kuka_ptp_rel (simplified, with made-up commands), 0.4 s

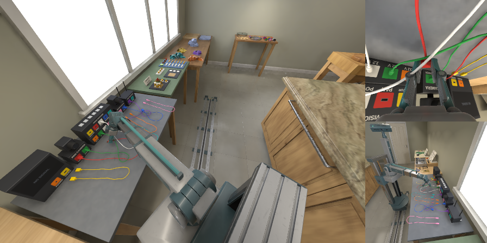R joints 4 86 92 92 28 -74 -69, 747 58 61, 25 43 -87, -87 50 0, 20. Torso joints 655. Base. Camera 7 109 805, 45 -52 -73, -76 -65 0

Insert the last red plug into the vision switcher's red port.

PTP_REL {A1 -1.09, A2 3.91, A3 -4.3, A4 -4.3, A5 -5.79, A6 3.50, A7 18.57}
GRIP(0.0)
